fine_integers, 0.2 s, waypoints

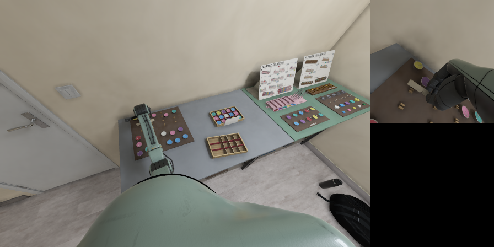R 762 58 907, 1 0 -100, 100 1 1, 0, tips 19 47 148, 30 63 150, 8 63 149, -13 50 68. Base. Head -20 52. Camera 101 -26 1635, 58 -21 -79, -34 -94 0
76173,5798,90724,22108,22240,87,0,1949,4671,14780,3048,6287,14986,822,6310,14902,-1347,5046,6801,0,0,0,-3496,9062

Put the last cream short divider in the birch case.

75196,4625,92802,22735,21605,70,0,2127,5877,14359,2898,5685,14746,791,5770,14650,-1346,5090,6762,-1,1,-1,-3480,9067
